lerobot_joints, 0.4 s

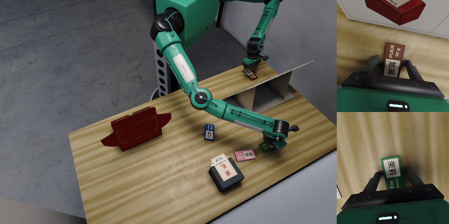R joints 64 21 -61 46 70 -75 -47, 793 -222 796, 11 22 -97, 90 -43 0, 76. L joints 74 51 -107 125 49 -65 61, 461 185 796, 25 -10 -96, -40 -92 -1, 76. Torso joints 640. Base. Camera 687 -888 1777, -38 40 -83, 76 65 -3
{"right_j1.pos": 63.6, "right_j2.pos": 21.1, "right_j3.pos": -61.1, "right_j4.pos": 46.1, "right_j5.pos": 70.1, "right_j6.pos": -75.2, "right_j7.pos": -46.6, "right_grip.pos": 69, "left_j1.pos": 73.5, "left_j2.pos": 50.6, "left_j3.pos": -106.8, "left_j4.pos": 124.6, "left_j5.pos": 49.0, "left_j6.pos": -65.1, "left_j7.pos": 61.4, "left_grip.pos": 69, "t1.pos": 640.1, "forward.pos": 0.0, "left.pos": 0.0, "turn_left.pos": 0.0}

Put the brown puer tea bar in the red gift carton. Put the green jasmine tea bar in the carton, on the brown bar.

{"right_j1.pos": 63.7, "right_j2.pos": 20.9, "right_j3.pos": -61.1, "right_j4.pos": 45.7, "right_j5.pos": 70.1, "right_j6.pos": -75.3, "right_j7.pos": -46.8, "right_grip.pos": 42, "left_j1.pos": 73.5, "left_j2.pos": 50.5, "left_j3.pos": -106.7, "left_j4.pos": 124.5, "left_j5.pos": 49.2, "left_j6.pos": -65.1, "left_j7.pos": 61.3, "left_grip.pos": 40, "t1.pos": 640.1, "forward.pos": 0.0, "left.pos": 0.0, "turn_left.pos": 0.0}
